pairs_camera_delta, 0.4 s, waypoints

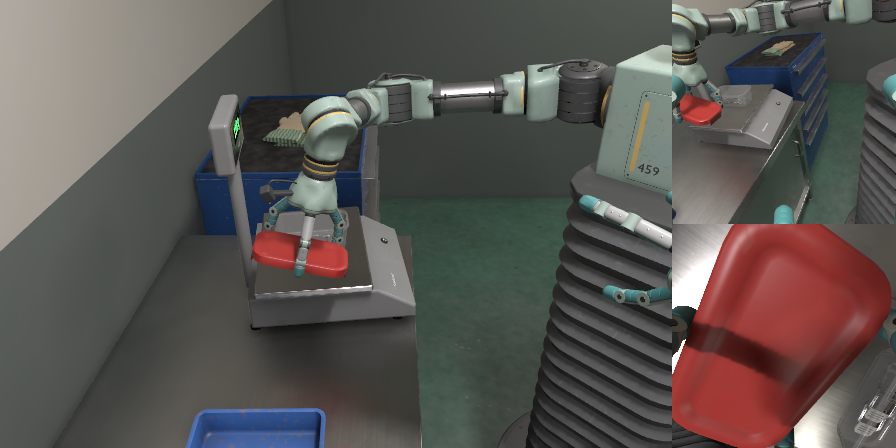R -63 45 1014, -22 87 44, 0 -45 89, 125, tips 0 -72 147, 61 35 147, -61 35 147. L 363 12 694, -36 -32 88, 84 -53 16, 142, tips 0 82 147, 71 -41 147, -71 -41 147. Camera 1613, -5 -86 -51

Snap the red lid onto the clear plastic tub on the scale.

R: position x=-8 y=-68 z=+38 rotation rx=-1.2 ry=-4.0 rz=+3.6 grip=-15 thumb thumb_x=+0 thumb_y=+4 thumb_z=+1 index index_x=-6 index_y=-4 index_z=+1 middle middle_x=+6 middle_y=-4 middle_z=+1 | L: position x=+0 y=+0 z=+0 rotation rx=+0.0 ry=-0.1 rz=+0.1
